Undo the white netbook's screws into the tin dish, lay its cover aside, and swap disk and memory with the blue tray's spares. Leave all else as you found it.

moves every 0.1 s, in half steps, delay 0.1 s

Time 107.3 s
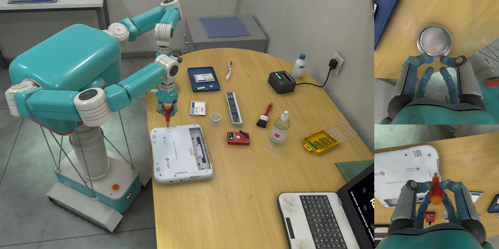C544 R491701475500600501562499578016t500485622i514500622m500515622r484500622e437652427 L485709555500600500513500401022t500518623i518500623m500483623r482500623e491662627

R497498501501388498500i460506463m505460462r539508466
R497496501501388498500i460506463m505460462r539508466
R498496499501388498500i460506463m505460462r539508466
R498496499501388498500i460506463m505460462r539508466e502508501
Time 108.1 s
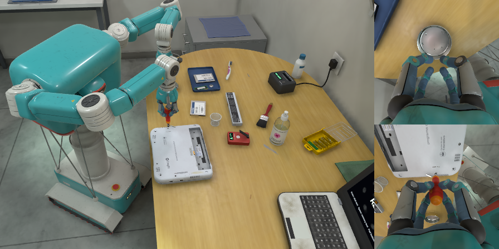C544 R491701475499600500417499555016t500485622i514500622m500515622r484500622e438657427 L485709555500600500513500401022t500518623i518500623m500482623r482500623e491662627

R500496500501386498500i460506463m505460462r539508466
R499496502501388498500i460506463m505460462r539508466
R497498501501388498500i460506463m505460462r539508466e502502501
R500498500501394498500i460507463m505460462r539508466
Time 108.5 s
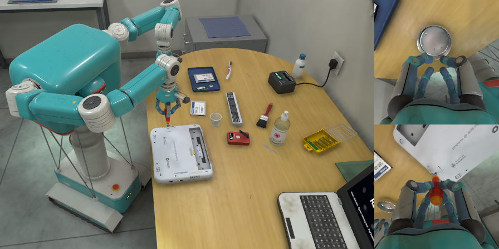C544 R491701475499600500403499476016t500485622i514500622m500515622r484500622e439659427 L485709555500600500513500401022t500518623i518500623m500483623r482500623e491662627

R498492499501434498500i460507463m505460462r539508466
R498492499500476500500t501529477i461507463m505460462r539508466
R498490499t501528480i462507467m505462466r537509470
R499490502t501523485i468508476m506467475r530510479
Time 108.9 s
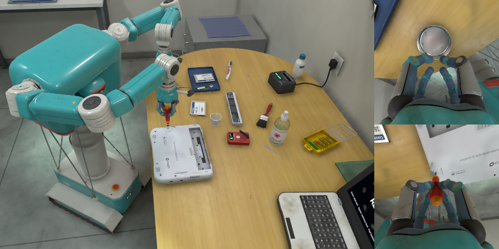C544 R491700475499600499420499440016t500485621i514500622m500515622r484500622e438658427 L485709555500600500513500401022t500518623i518500623m500483623r482500623e491662627

R499488502t501522486i469508477m506467475r529510480
R497486501i469508477m506464470r529510480
R497482501i469508477m506464470r529510480
R497482501i469508477m506464470r529510480
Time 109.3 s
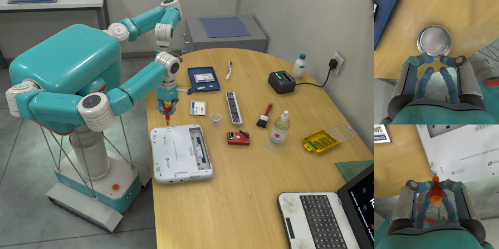C544 R491698475499600499420499440017t500484622i514500622m500514622r484500622e438658427 L485709555500600500513500401022t500518623i518500623m500482623r482500623e491662627

Ri469508477m506464470r529510480
Ri469508477m506464470r529510480
Ri469508477m506464470r529510480
Ri469508477m506464470r529510480
R500498500500506500500i469508477m506464470r529510480
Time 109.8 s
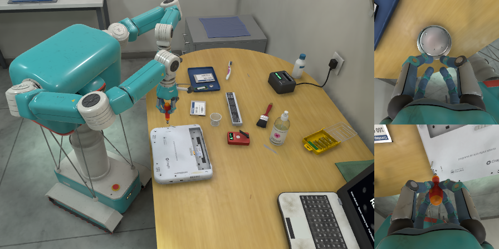C544 R491696475499600499420499440017t500484622i514500622m500514622r484500622e438657428 L485709555500600500513500401022t500518623i518500623m500483623r482500623e491662627

R500500500500542500500i469508477m506464470r529510480
R497504501500584500500i469508477m506464470r529510480
R497504501499604502500i469508477m506464470r529510480e499492497
R497500501499608502500t501524484i467508475m505463468r531509478
